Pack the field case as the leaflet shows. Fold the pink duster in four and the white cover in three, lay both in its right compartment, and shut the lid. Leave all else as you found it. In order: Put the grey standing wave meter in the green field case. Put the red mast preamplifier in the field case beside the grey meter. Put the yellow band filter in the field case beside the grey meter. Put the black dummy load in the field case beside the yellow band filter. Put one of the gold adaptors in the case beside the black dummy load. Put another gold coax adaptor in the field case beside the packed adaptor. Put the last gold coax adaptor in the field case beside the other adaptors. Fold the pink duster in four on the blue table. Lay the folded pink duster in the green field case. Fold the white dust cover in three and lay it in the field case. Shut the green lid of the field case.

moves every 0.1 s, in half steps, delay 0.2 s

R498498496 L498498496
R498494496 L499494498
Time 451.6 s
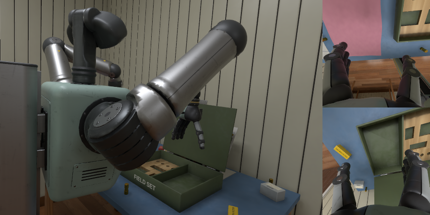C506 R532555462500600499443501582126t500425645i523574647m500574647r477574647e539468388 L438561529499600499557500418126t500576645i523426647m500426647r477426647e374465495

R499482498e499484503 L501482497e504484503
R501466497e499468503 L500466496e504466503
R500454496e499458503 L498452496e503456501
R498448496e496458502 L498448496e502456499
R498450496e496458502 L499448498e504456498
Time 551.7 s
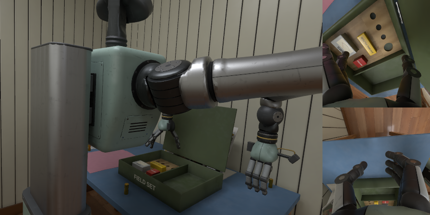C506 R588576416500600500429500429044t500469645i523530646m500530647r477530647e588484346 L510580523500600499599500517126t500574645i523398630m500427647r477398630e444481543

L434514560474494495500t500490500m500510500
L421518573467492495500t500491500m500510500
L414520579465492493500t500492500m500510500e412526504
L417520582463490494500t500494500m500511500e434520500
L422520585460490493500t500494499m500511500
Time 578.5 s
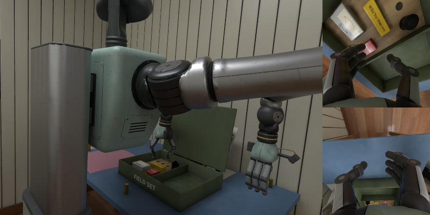C506 R589575417500600501429501429044t500469645i523530646m500530647r477530647e589484348 L506584499494600502600505507050t500535645i523467647m500467647r477467646e460479540

B541503498
B539503499
B530502499
B516501499
hold
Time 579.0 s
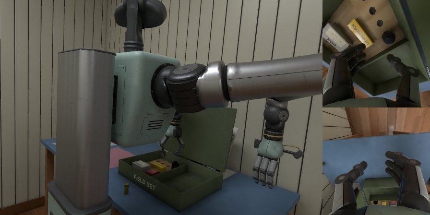C506 R603576432500600500429500430044t500469645i523530646m500530647r477530647e602484361 L520585515494600501600506507050t500535645i523467647m500467647r477467646e473479554

hold
hold
hold
hold
hold
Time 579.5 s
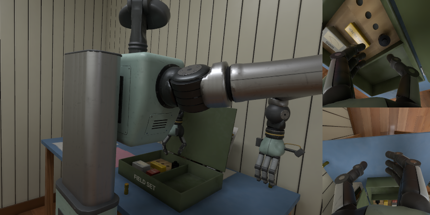C506 R603575432501600501429501430044t500469645i523530646m500530647r477530647e602484362 L520584514495600502600505507050t500535645i523467647m500467647r477467646e474478555

hold
hold
hold
R499498504 L495498504500498500500
R511502522500504500500t500504500i500496500m500496500r500496500 L482496518500492500500
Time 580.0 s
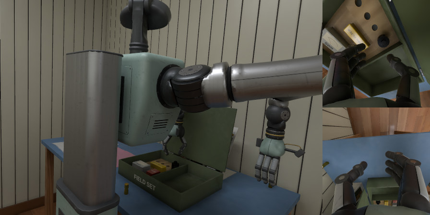C506 R603576433500600500429500430044t500469645i523530646m500530647r477530647e602484362 L521584515494600502600506507050t500535645i523467647m500467647r477467646e474478555

R525504543502510501500i500498500m500498500r500498500 L465492535499484498500
R536506567503516503500t500514497i500493499m500493499r500493499 L445488556499474496500
R546508580505518503500t500501500i500498500m500498500r500498500 L431486570499466496500
R554510593505520503500t500508498i500495499m500495499r500495499e518490591 L422484581499462498500e380500523
R560510597505524503500t500496501i500501500m500501500r500501500 L420482584501462498500e375500514
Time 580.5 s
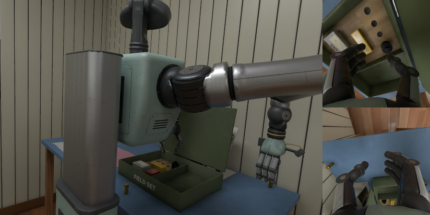C506 R610577444498600502423500436032t500476644i523526646m500526646r477526646e606483375 L512582524496600501598504522050t500535645i523467647m500467647r477467646e456479561

R560510599507524502500t500496501 L420480584501460498500e374506504
R560512599507522502500i500502501m500502501 L420482582501460498500e376518497
R560510597506522500500 L424482574501462498500e388518489
R560510597506524500500 L432484568501466498500e410518485
R561512595507524502500 L449488553500474500500e436514488
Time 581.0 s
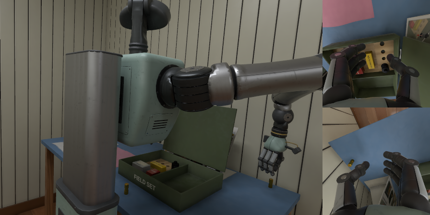C506 R626581471496600507411499454035t500473645i523526646m500526646r477526646e608483402 L491578547499600500583501556050t500535645i523467647m500467647r477467646e421482561

R561516595507522502500 L463492538500482500500
R552530579506520500500 L482496518502490499500
R540544559506516498500 L493496504
R524548533 L499496496
R510542512
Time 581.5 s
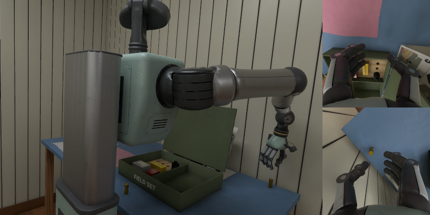C506 R641587496496599512404499473036t500473645i523526647m500526647r477526646e602494430 L481576558500600500571500570050t500535645i523467647m500467647r477467646e410485558

R502524499
R499508496
hold
hold
hold
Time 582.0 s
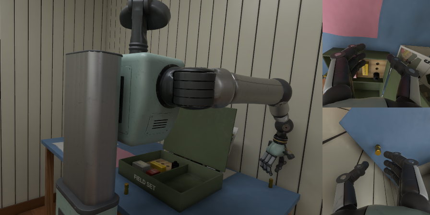C506 R644595499497599513403500475036t500473645i523526647m500526647r477526646e600498433 L481576557500600500571500570050t500535645i523467647m500467647r477467646e410485558

hold
R499498496
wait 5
L501498498
R497498497
L501498496
hold
hold
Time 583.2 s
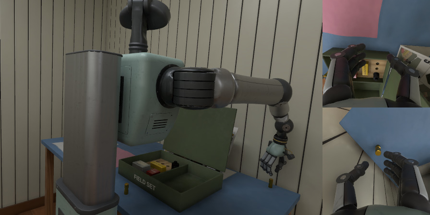C506 R644595499497599513403500475036t500473645i523526647m500526647r477526646e600498433 L481576558500600500571500570050t500535645i523467647m500467647r477467646e410485558

R490512488 L499498498
R485526484
R490534486
R496532493
R497532497
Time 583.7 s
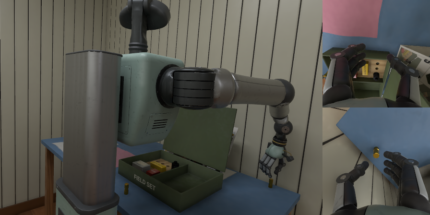C506 R642599498497599513403500475036t500473645i523526647m500526647r477526646e601500431 L481576557500600500571500570050t500535645i523467647m500467647r477467646e411485558

R499530496
R499516496
hold
hold
hold
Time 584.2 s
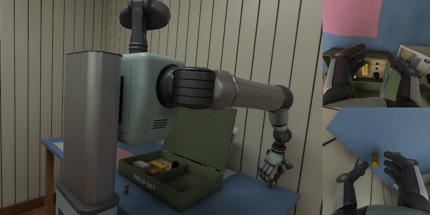C506 R642606497497599513403500475036t500473645i523526647m500526647r477526646e601504432 L481576557500600500571500570050t500535645i523467647m500467647r477467646e411485558

R499498498
hold
hold
hold
R501498496500502500500t500503500i500496500m500496500r500498501
Rt500507500i500493500m500493500r500494501
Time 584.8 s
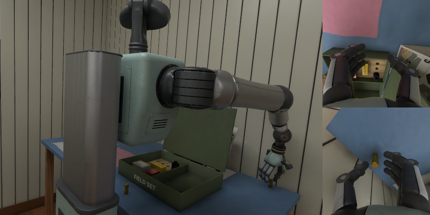C506 R642606497497599513403500475036t500473645i523526647m500526647r477526646e601504432 L481576557500600500571500570050t500535645i523467647m500467647r477467646e411485558

R501500498t500510500i500490500m500490500r500491500
Rt500510500i500495500m500494500
Rt500505500i500495500m500494500r500494500
Ri500499500m500499500r500498500
Rt500507498i500495499m500495499r500496499
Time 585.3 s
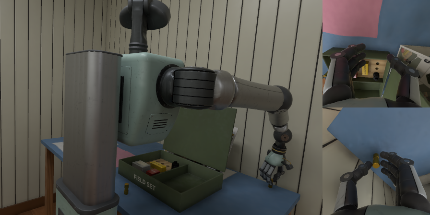C506 R642606497497599513403500476017t500482645i523517647m500517647r477517647e600505432 L481576557500600500571500570050t500535645i523467647m500467647r477467646e411485558

Rt500517493i500490497m500490497r500491497
Rt500524488i500486495m500485494r500487495
Rt500519490i500490496r500491496
Rt500512495i500495499m500484495r500496499
R497494497t500505499i500501501m500484495r500501501
